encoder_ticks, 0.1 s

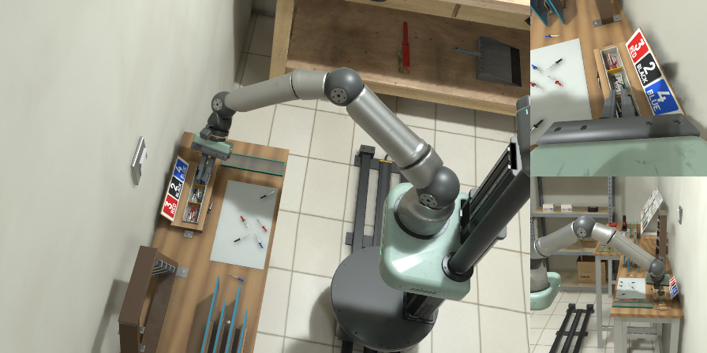R joints 25 55 21 74 32 58 -110, 691 10 57, 15 68 -72, 98 -20 0, 8. Torso joints 505. Camera 445 942 1659, 4 -52 -86, -98 -17 6
2338,2670,2293,2896,2416,2705,799,8,505

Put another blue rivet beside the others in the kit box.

2359,2576,2319,3091,2519,2496,838,9,505
